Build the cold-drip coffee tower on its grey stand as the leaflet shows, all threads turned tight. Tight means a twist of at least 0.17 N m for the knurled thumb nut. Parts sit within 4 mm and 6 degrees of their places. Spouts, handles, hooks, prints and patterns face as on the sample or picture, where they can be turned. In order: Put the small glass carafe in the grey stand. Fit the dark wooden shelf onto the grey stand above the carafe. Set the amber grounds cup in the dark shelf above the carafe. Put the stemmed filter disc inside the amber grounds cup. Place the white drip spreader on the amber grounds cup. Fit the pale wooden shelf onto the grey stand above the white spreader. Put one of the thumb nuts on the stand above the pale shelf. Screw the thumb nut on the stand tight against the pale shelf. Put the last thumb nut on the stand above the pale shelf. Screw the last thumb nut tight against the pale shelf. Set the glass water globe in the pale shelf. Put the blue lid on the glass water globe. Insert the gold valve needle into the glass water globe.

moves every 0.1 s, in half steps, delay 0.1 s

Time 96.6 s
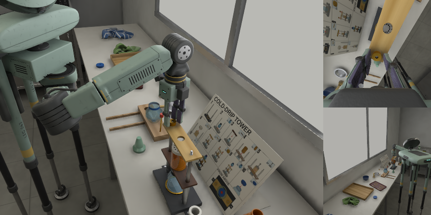C536 R513629415500600500434500425033e436601380

R500500500500386500500e500498500
R500500500500386500500
R502500500500392500500e514522496
R502502500500428500500
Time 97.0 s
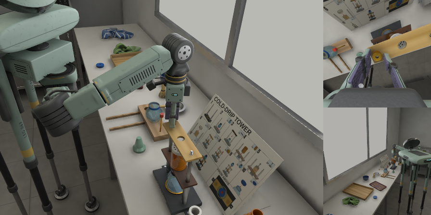C536 R513629415500600500510500401033e437602380

hold
hold
R500500500500500500485
R500500500
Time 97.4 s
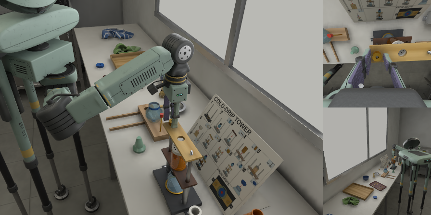C536 R513629415500600500531500405033e438605380

hold
hold
hold
hold
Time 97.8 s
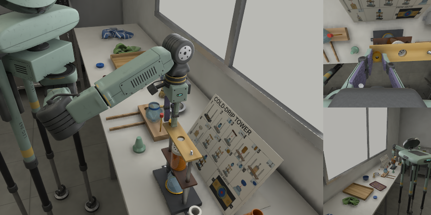C536 R513629414500600500531500405024e438605380

R500500500500500500494
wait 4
R500500500500546500500
R498500500500592500500
R498500500500614500500
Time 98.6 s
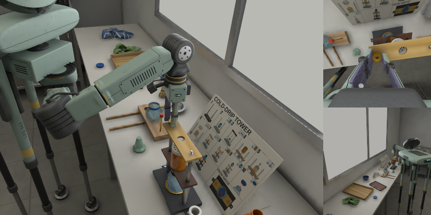C536 R513629415500600500510500400024e438604380

R498500500500614500500
R498500500500614500500e476452516
R498500500500616500500
R498500500500618500500e487474510
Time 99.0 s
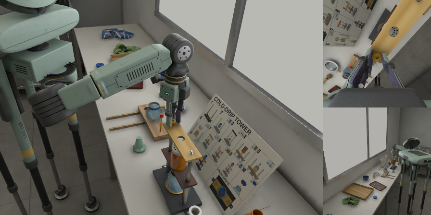C536 R513629415500600500434500425024e433596382

R498500500500616500500e496494503
R498500498500618500500e502502500
R498500498500616502500e502504498
R496500499500616502500e500500500
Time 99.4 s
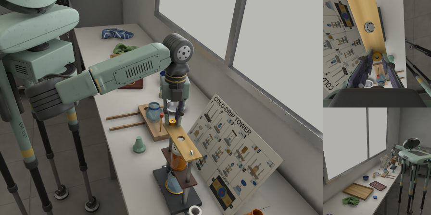C536 R513630415500600500400500508024e432593383

R496500501500616500500e502504498
R496500501500614502500e498496502
R496500501500616502500e500498500
R496500501500616502500e498498500
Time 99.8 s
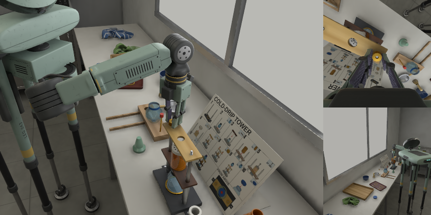C536 R514630415501600500431500572024e432593383

R496500501500616502500e500502500
R494500501500616502500e502504498
R494500501500614502500e500500500
R494500501500616502500e502504498
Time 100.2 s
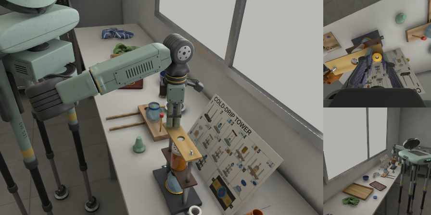C536 R514630415501600500508500600024e432593383

R496500501500616502500e500502500
R496500503502614502500e502504498
R496500503502614500500e498496502
R496500503502618502500e498498500
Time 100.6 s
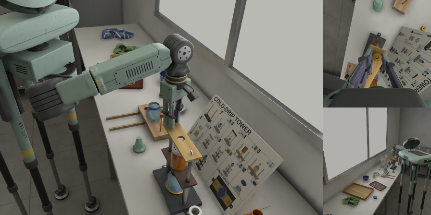C536 R514630414500600500579500562024e432593383

R496500503500614502500e502502500
R496500503500616500500e500500500
R496500503500614500500e502506498
R498500502502616500500e496494503
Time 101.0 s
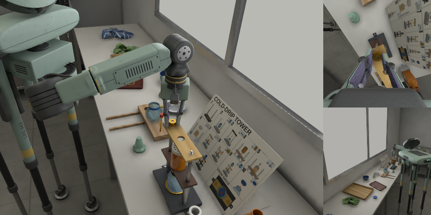C536 R513630414500600499599500483024e432592384

R498500502502606500510
R498500502500572500509
hold
hold
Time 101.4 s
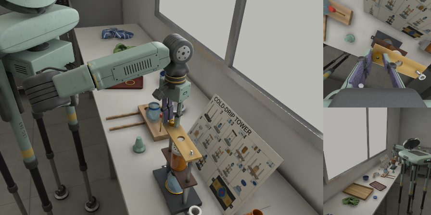C536 R513630415500600499571500429032e430589385

R500500500502492500500
R500498500502454500500
R500500500500412500500e520538483
R502500500498390500500
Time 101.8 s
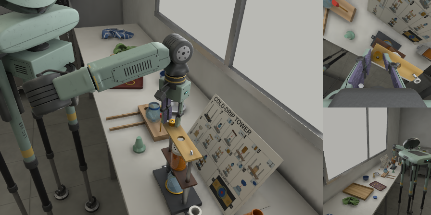C536 R513629415500600500584500446033e430590384

R500502500500384500500
R500500502500384500500
R500500500500384500500
R500500500500382500500e510514497
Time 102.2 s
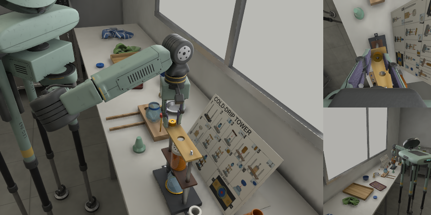C536 R513630415500600500597500524033e435599381

R500500502500382500500e504506499
R498500500498386500500e500496502
R500500500500384500500e502502500
R500500500500384500500e498498500
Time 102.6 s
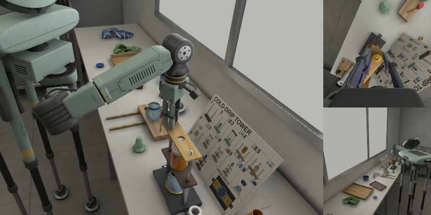C536 R513630415500600500547500588033e436601381

R500500500500384500500e502504500
R498500500500386500500e498498500
R500500500500384500500e500502498
R500500500500386500500e498498500
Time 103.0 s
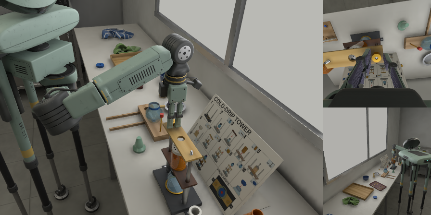C536 R513630415500600500466500594033e436601381

R500500500500386500500e502504500
R500500500500382500500e498500500
R500500500500382500500e496494501
R498500498500384500500e496498499
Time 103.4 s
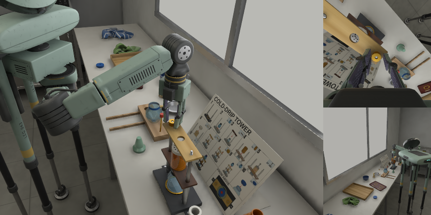C536 R513630415500600500408500538033e436602381

R498500498500386500500e498498500
R500500500500384500500e500502500
R502500500500384500500e500498500
R502500500500384500500e502502500
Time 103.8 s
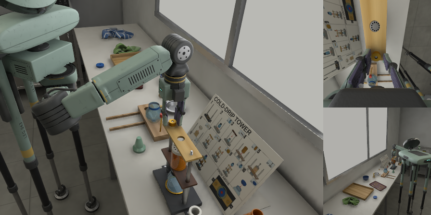C536 R513630415500600500409500458033e436601381

R500500498500386500500e500498500
R500500500500386500500e502502500
R500500500500386500500
R500500500500382500500e508514497
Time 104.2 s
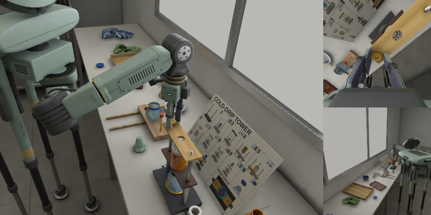C536 R513630415500600500469500405033e436601380

R502500500500390500500e504504499
R500500500500428500500
hold
hold
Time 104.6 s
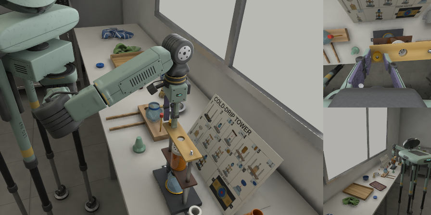C536 R513630415500600500531500405033e437603380

R500500500500500500484
hold
hold
hold
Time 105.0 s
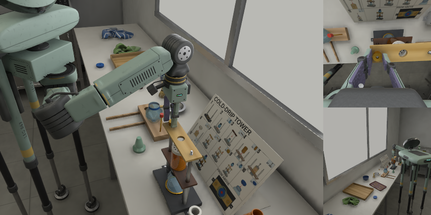C536 R513630414500600500531500405025e437604380

hold
hold
hold
R500500500500500500490
hold
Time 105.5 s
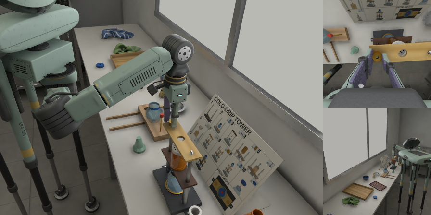C536 R513630414500600500531500405024e437604380

hold
hold
hold
R500500500500546500500
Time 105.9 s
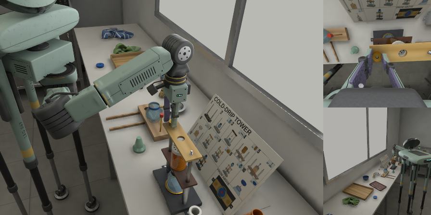C536 R513630414500600500531500405024e437604380

R498500502500592500500
R498500500500614500500e475456512
R498500500500616500500
R498500500500618500500
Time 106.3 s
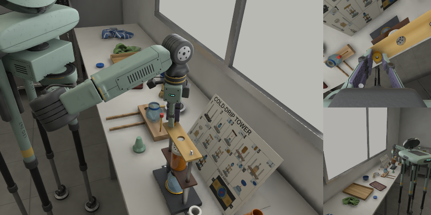C536 R513630415500600500470500405024e434599381

R498500500500616502500e488472512
R498500500500616502500e493484507
R498500498500616502500e500500500
R498500498500616500500e500500500
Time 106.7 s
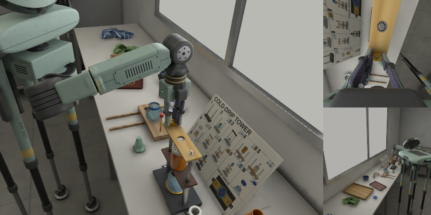C536 R513630415500600500409500459024e431592384

R496500499500614502500e500502498
R496500499500614502500e502504498
R496500499500614502500e500500500
R496500499500616502500e502504498
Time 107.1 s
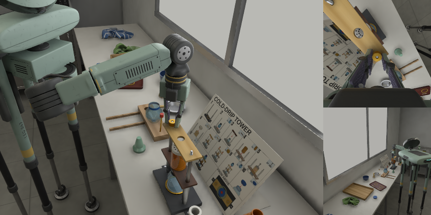C536 R514630415501600500408500539024e432593383

R494500499500616502500e500500500
R494500499500614502500e502502500
R494500501500616502500e498496502
R494500501500618502500e500498500
